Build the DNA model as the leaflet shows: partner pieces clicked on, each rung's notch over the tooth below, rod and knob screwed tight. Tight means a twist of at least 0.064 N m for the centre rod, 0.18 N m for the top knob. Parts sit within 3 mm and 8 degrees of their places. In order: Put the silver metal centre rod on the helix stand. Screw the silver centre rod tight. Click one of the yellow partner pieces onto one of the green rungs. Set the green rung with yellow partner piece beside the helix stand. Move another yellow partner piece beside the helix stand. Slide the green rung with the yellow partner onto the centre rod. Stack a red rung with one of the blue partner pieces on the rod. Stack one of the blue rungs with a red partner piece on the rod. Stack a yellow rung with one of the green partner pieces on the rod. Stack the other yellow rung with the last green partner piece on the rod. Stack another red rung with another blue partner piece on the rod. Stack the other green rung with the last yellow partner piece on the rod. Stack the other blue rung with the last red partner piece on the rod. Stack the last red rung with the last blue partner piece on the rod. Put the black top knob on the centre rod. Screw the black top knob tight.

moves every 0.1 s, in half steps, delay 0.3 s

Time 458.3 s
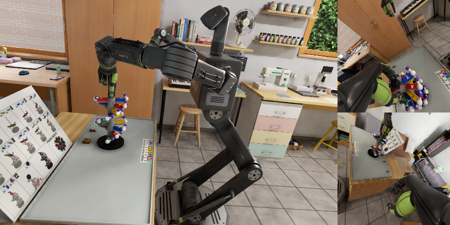C522 R476558598501600500433501426032t515523624i524570626m506570625r490540566l479539560e548540653 L449569471500600499530499405039t515480624i523427625m506426625r490459564l478460557e514521404

hold
Ll500501501
hold
L502496500
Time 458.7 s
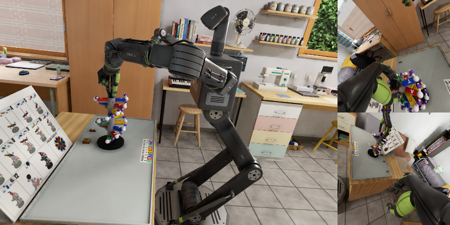C522 R476558598501600500433501426032t515523624i524570626m506570625r490540566l479539560e548540653 L449569472500600500547500412039t515480624i523427625m506426625r490459566l479460559e517519403

L502496500
hold
hold
L502498499500468500500e518466502
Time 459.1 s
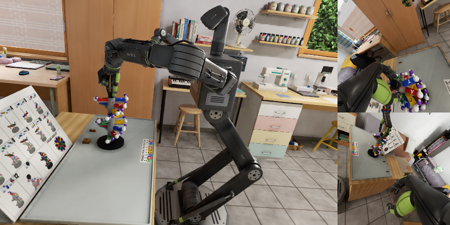C522 R476558598501600500433501426032t515523624i524570626m506570625r490540566l479539560e548540653 L449569472500600501547501412039t515480624i523427625m506426625r490460566l478461560e517519403

L502498499500436500500
L504496501500426502500
L504498501500426500500e516434527
L502498500500426500500e505444530
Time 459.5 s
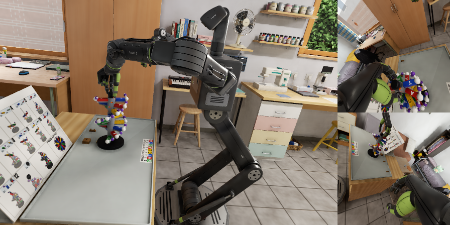C522 R475558598501600500433501426032t515523624i524570626m506570625r490540566l479539560e548540653 L449569472500600501561500421039t515480624i523427625m506426625r490460566l478461560e518516403

L501498502500424500500e488476524
L500500502500418500500e468500523
L498500500500410500500e456498536
L500498500500402500500
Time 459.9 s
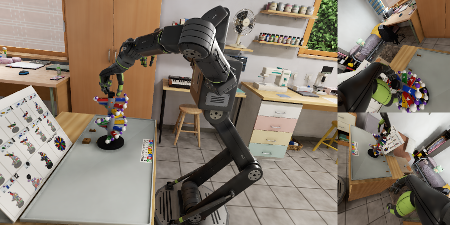C522 R476558598501600500433501426032t515523624i524570626m506570625r490540566l479539560e548540653 L450569473500600500594500466039t515480624i523427625m506426625r490460566l478461560e522504407

L500498500500394500500
L500498500500390500500e449464599
L500500500499390498500
L500498498499390498500
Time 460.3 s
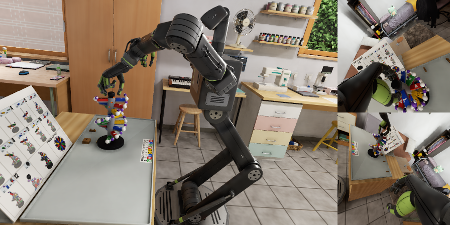C522 R476558598501600500433501426032t515523624i524570626m506570625r490540566l479539560e548540653 L449569473500600501594500534039t515480624i523427625m506426625r490460566l478461560e514501416

L503500497500390498500e457504584
L503500497500422498500
L502498500500468500500
hold
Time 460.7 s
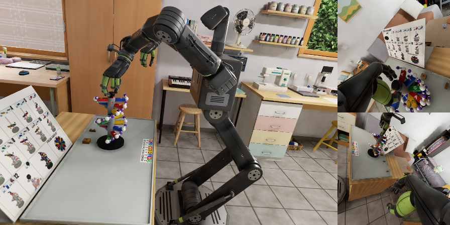C522 R476558598501600500433501426032t515523624i524570626m506570625r490540566l479539560e548540653 L448569473500600501537499593039t515480624i523427625m506426625r490460566l478461560e503497436

L505498497
Lt500498500i500501500m500502500
Lt500496500i500504500m500504500
Lt500496500m500504500
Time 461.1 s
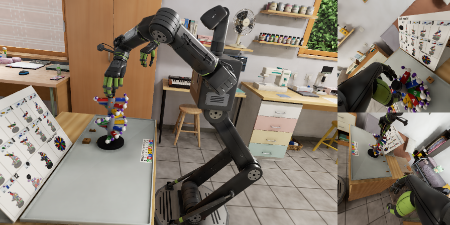C522 R476558598501600500433501426032t515523624i524570626m506570625r490540566l479539560e548540653 L448569472500600501513499599039t515480624i523427625m506426625r490460566l478461560e499497443

Lt500496500i500504500m500504500
Lt500497500i500503500m500504500
Lt500497500i500503500m500504500
Lt500497500i500503500m500505500
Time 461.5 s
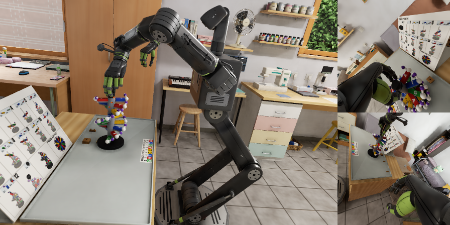C522 R476558598501600500433501426032t515523624i524570626m506570625r490540566l479539560e548540653 L448569472500600501514499599032t515477624i523430625m506430625r490460566l478461560e499497443

Lt500497500i500504500m501500500
Lt500498500i501500500m500501500
Lt501486496i500505498m500506497r500500498l501500498
Lt502478493i499509497m499511495r500500497
Lt502480494l501500497
L502498499500502500500i498510497m500511496r500500497
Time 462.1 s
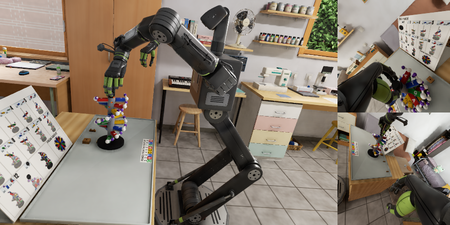C522 R476558598501600500433501426032t515523624i524570626m506570625r490540566l479539560e548540653 L448569472500600501514499599026t515474624i524433625m506433626r490460566l478461560e499497443

L502498499500532500500t502481494r500500497l501500497
L502498499500576500500
L502498499500570500500r500500497l500499498
L502496499500532500500t501481494l500500498
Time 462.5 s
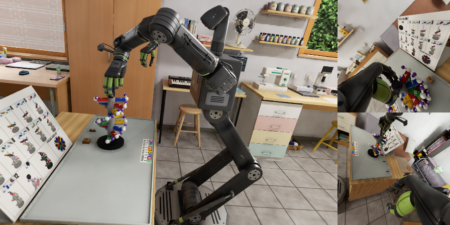C522 R476558598501600500433501426032t515523624i524570626m506570625r490540566l479539560e548540653 L448569473500600501514499599023t515471624i524434625m506434625r490460563l479461557e499498443

hold
L502498500t499478493i499511497m499511496r500499497l500499498
Lt500474490i499513496m499513495r500499498
Lt500472489i498515496m500514494
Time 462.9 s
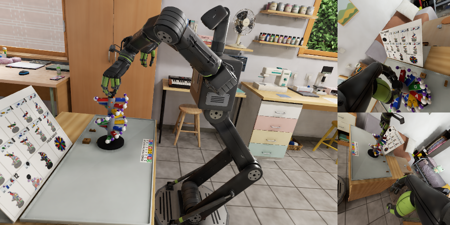C522 R476558598501600500433501426032t515523624i524570626m506570625r490540566l479539560e548540653 L449569472500600500553499585023t517472624i523434625m506435625r490460560l479460554e503497435

L505500497502500500500r500499499l500499499
L503502497502528500500
L503504497500566500500l500499499
L503504497500586500500r499499499
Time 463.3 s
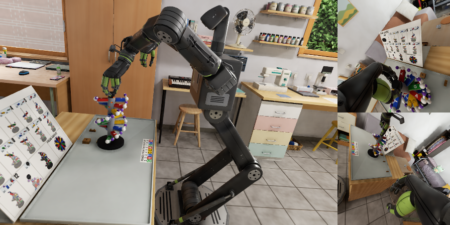C522 R476558598501600500433501426032t515523624i524570626m506570625r490540566l479539560e548540653 L449569473500600500553500585022t517471624i524434625m506435625r490459557l479460552e503497434

L503504497502592499500
L502504499502588499500
L502504499500558500500
hold
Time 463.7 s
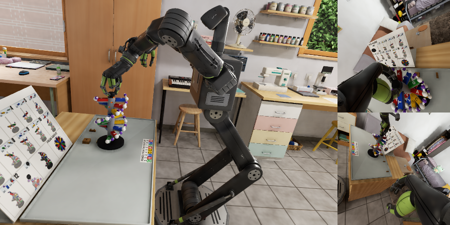C522 R476558598501600500433501426032t515523624i524570626m506570625r490540566l479539560e548540653 L449569472500600500582500557022t516471624i523434625m506435625r490458556l478458551e508499424

hold
hold
hold
hold
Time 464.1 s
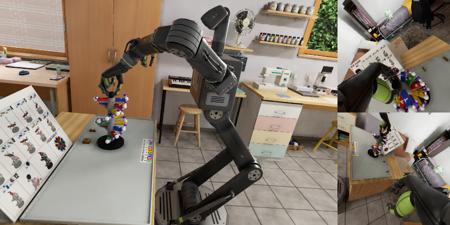C522 R476558598501600500433501426032t515523624i524570626m506570625r490540566l479539560e548540653 L449569472500600500598500518022t517471624i523434625m506435625r490458556l478458551e514505413

L503504497500506500500
L505504497500534498500
L504504499500566498500
L505504497502580499500
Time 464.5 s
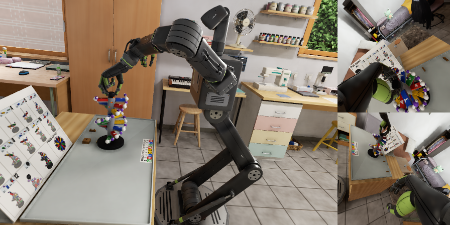C522 R476558598501600500433501426032t515523624i524570626m506570625r490540566l479539560e548540653 L449569472500600500598500518022t517471624i523434625m506435625r490458556l478458551e514505413

L505504497502580500500t499473489r500499500
L504504499500554500500
hold
hold
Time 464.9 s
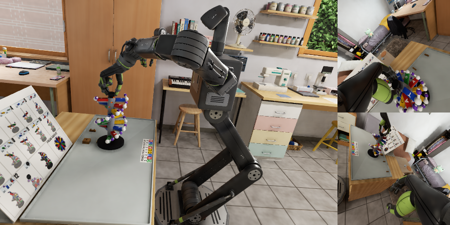C522 R476558598501600500433501426032t515523624i524570626m506570625r490540566l479539560e548540653 L449569472500600501596500471022t517471624i523433625m506435625r490458556l478458551e518511405

L504504499
hold
hold
L503506497500504498500
L503506497500526498500
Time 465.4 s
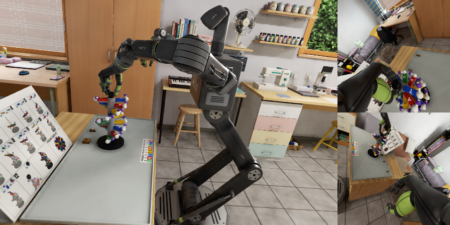C522 R476558598501600500433501426032t515523624i524570626m506570625r490540566l479539560e548540653 L449569472500600500590501456022t517471624i523434625m506435625r490457556l478458551e519515403

L502506499500550498500t498473490m499514495
L502508499500562498500
L505508497500562500500
L505508497500542500500
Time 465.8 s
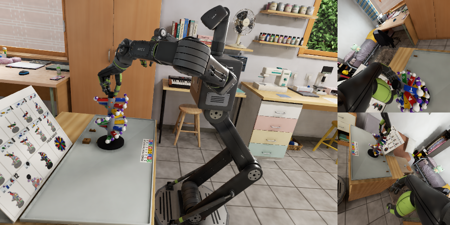C522 R476558598501600500433501426032t515523624i524570626m506570625r490540566l479539560e548540653 L449569472500600501583501445022t517471624i523434625m506435625r490457556l478458551e519516402

hold
Lt497473490
hold
L502508499500506498500
